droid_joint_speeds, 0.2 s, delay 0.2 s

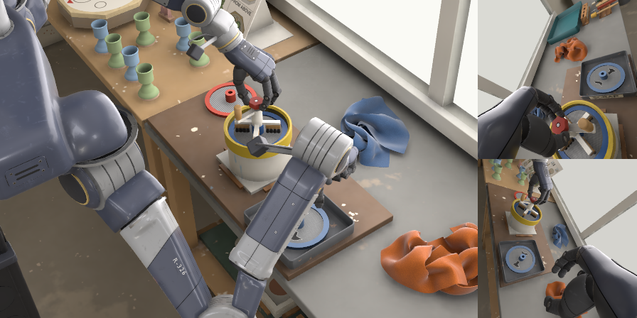R joints 73 54 -53 108 77 -98 -26, 423 -291 300, 0 0 -100, 71 70 0, 39, tips 15 20 124, 24 74 125, 7 74 125, -10 40 66, -21 39 60. L joints 36 95 -113 89 101 -31 -7, 523 69 203, 0 0 -100, -57 82 0, 22, tips 17 -28 124, 24 -65 125, 6 -65 126, -10 -43 56, -22 -42 51. Torso joints 652. Base. Camera -133 -1003 1253, 35 63 -70, 84 -54 -6

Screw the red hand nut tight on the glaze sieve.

[0.00, 0.00, 0.00, 0.00, 0.00, 0.00, 0.00, 0.59, 0.000, 0.000, 0.000, 0.000, 0.000, 0.000, 0.000, 0.000, 0.000, 0.000, 0.000, 0.000, 0.000, 0.000, 0.000, -0.01, -0.04, 0.04, -0.05, 0.07, -0.07, -0.11, 0.93, 0.000, -0.009, -0.009, -0.001, 0.004, -0.005, -0.001, 0.004, -0.006, 0.000, 0.000, 0.000, 0.000, 0.000, 0.000, 0.000, 0.000, 0.000, 0.00]
